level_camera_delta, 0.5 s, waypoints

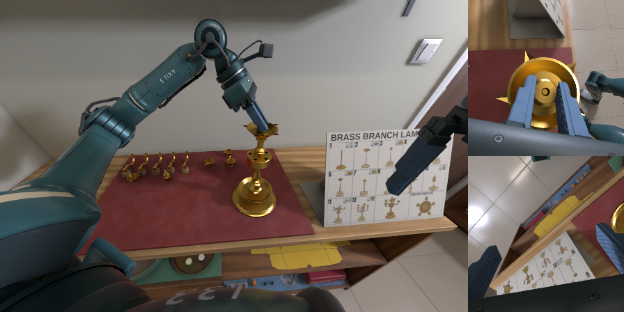R 260 146 110, 0 100 0, -90 0 44, 110. L 73 176 368, 57 81 -11, -19 0 -98, 23. Base. Head 26 37. Camera 489, 0 60 80, 100 0 0

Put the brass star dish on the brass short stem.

R500500500 L500516499500500500477 B500500500
